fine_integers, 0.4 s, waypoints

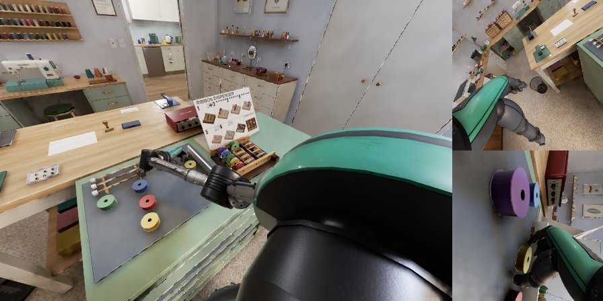R 584 -354 23, -46 -56 -69, 78 -62 -1, 46, tips 15 5 125, 15 88 126, 6 44 74, -10 41 66, -21 39 60. L 397 451 455, 0 0 -100, -100 0 0, 96, tips 15 12 123, 21 -106 124, 4 -106 125, -13 -107 122, -28 -104 102. Base. Head -48 37. Camera 102 -64 562, 50 -59 -63, -74 -67 4
58429,-35380,2285,23521,11369,-10146,4648,1473,468,12458,1470,8848,12561,629,4385,7381,-983,4056,6584,-2124,3942,5982,39650,45098,45481,-22189,22181,-24,9600,1507,1200,12309,2111,-10566,12423,399,-10620,12530,-1253,-10691,12154,-2814,-10438,10222,0,0,0,-8374,6473

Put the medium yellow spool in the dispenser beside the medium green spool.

58436,-35383,2298,23524,11368,-10138,2719,1478,1462,12464,1472,7528,12562,631,4386,7391,-986,4059,6527,-2102,3944,5995,39628,45105,45485,-22166,22216,-39,9600,1507,1199,12309,2111,-10566,12423,399,-10620,12530,-1253,-10691,12154,-2814,-10438,10222,1,6,3,-8366,6471
